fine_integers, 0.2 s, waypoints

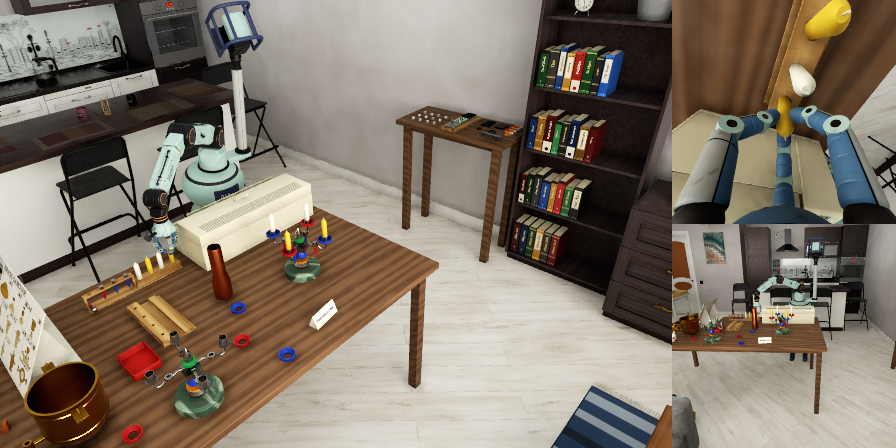R 422 -481 89, 0 0 -100, -100 8 0, 14, tips 0 -14 146, 14 8 146, -14 8 146. Base. Camera 2244 -993 1230, -67 52 -52, 64 77 -6
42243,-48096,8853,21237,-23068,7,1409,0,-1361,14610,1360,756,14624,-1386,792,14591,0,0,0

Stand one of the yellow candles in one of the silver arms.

42246,-48098,9310,21237,-23068,8,3,0,-172,14015,-235,-140,13725,179,-82,13729,-3,-37,-9
